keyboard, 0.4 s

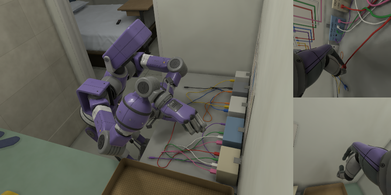R 84 568 504, 40 89 -23, 55 -43 -72, 10, tips 17 29 107, 18 65 108, 7 43 74, -10 41 66. L 37 952 964, 28 73 62, -93 6 36, 3, tips 13 -33 125, 16 -58 127, 7 -44 66, -10 -42 58. Base. Camera 1015, -9 62 78, 99 15 0

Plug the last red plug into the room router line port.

L> d31 r12 w3 e1 x3 thumb 0 -3 -1 index 1 3 -2 middle 0 -1 -3 ring 0 -2 -1
